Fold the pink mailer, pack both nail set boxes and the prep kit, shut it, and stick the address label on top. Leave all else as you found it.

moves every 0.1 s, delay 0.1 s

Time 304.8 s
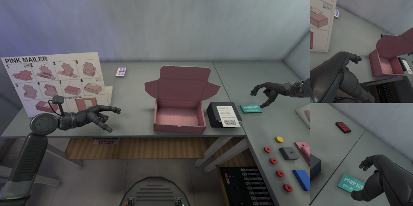C552 R631623352486599500498500600066t515506625i524587625m506587625r490540566l478539559e626579253 L457613320590539482495469405096t515512623i524394624m507394625r490460566l479461560e396614233 E500550

R498534501500499500500
R499525501
R499519500
R499515500
R500508500
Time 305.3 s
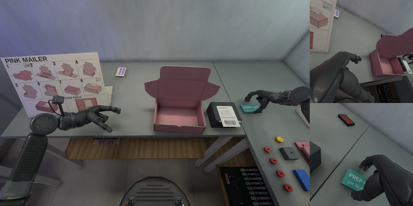C552 R630638353485599500496500600066t515506625i524587625m506587625r490540566l478539559e623585254 L457613320590539482495469405096t515512623i524394624m507394625r490460566l479461560e396614233 E500550

hold
R499499500
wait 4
Rt500502500i500497500m500498500
Rt500504500i500495500m500495500
Rt500504500i500495500
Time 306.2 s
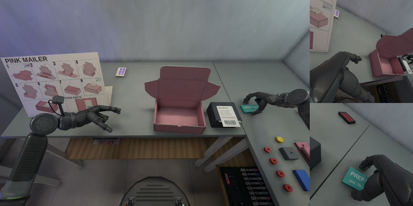C552 R631640353486599500496500600065t515507625i524586625m506587625r490540566l478539559e622586254 L457613320590539482495469405096t515512623i524394624m507394625r490460566l479461560e396614233 E500550

Rt500504500i500495500m500495500
Rt500504500i500495500m500495500
Rt500504500i500495500m500495500
Rt500504500i500495500m500495500
Rt500504500i500495500m500495500
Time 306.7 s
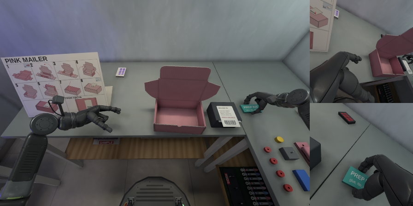C552 R631640353486599500496500600051t515513625i524578625m506579625r490540566l478539559e622586254 L457613320590539482495469405096t515512623i524394624m507394625r490460566l479461560e396614233 E500550

Rt500499500i500501500m500495500
Rt500501500i500499500m500499500
Rt500506499i500498499m500499499r500500499l500500499
Rt501512499i499495500m500497499r500500497l501500497
Rt501513498i499494499m500495498
Rm500495499r500500497l501501497
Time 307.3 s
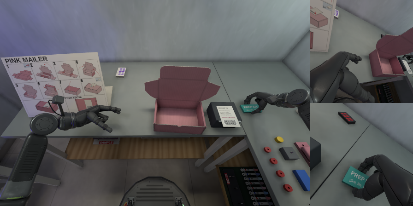C552 R631640353486599500496500600047t515514624i524576625m506576625r490540565l479539558e622586254 L457613320590539482495469405096t515512623i524394624m507394625r490460566l479461560e396614233 E500550

Rt500512499i500492499m500493499r500500497l501500498
Rl500500498
Rr500500497l500500498
hold
Rt501513498i499494499r500501497l500501498
hold
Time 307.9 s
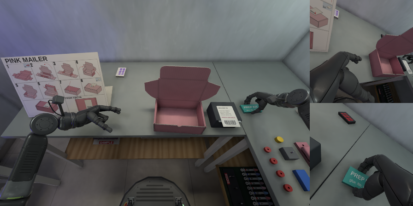C552 R631640353486599500496500600045t515514625i524574625m506575625r490540560l479540554e622586254 L457613320590539482495469405096t515512623i524394624m507394625r490460566l479461560e396614233 E500550

hold
Rr500501498l500501498
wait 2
R499482498r499501499
R499458496
R499443495
R496440494
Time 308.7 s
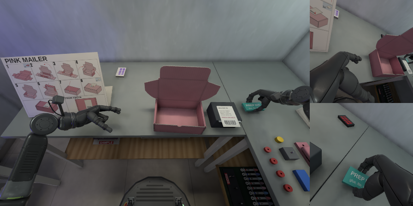C552 R631632352486599500496499600045t515515624i524575625m506575625r490542556l478541551e624582252 L457613320590539482495469405096t515512623i524394624m507394625r490460566l479461560e396614233 E500550

R481452491
R462468487499501500500
R450484484499502500500
R445492483500502500500
R443496483500502501500
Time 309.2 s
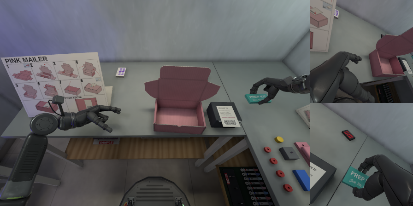C552 R617611347487599500498500600045t515515624i524575625m506575625r490542556l478542551e630572246 L457613320590539482495469405096t515512623i524394624m507394625r490460566l479461560e396614233 E500550

R443496483500502501500
R443497484499502501500
R443498485499502501500
R442499489500502500500
R442501493500502500500
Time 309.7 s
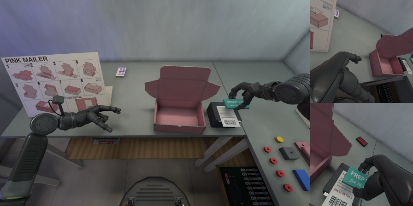C552 R586610338486599500502500600045t515515624i524575625m506575625r490542556l478542551e630575245 L457613320590539482495469405096t515512623i524394624m507394625r490460566l479461560e396614233 E500550

R442502497500502500500
R441503498499502500500
R441503499499502500500t502512498r500501500
R441503499500502500500
R441505499500502500500
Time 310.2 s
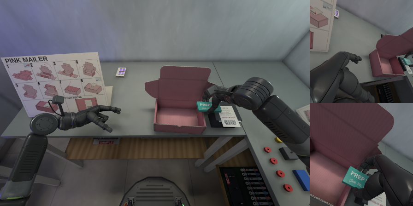C552 R555611336486599501506500600045t515515624i524575625m506575625r490543556l478542551e615592262 L457613320590539482495469405096t515512623i524394624m507394625r490460566l479461560e397614233 E500550

R442507499500502500500
R455521499
R471539499500501501500
R486545499e493515486
R496538499e500509486
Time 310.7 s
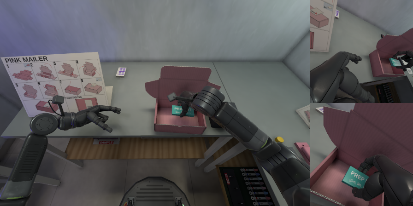C552 R529621336486599501509500600045t516514624i524575625m506575625r490543556l478542551e596604272 L457613320590539482495469405096t515512623i524394624m507394625r490460566l479461560e397614233 E500550

R501528500e502506488
R501522500e501505490
R501518500e500503493
R501516500
R501510500
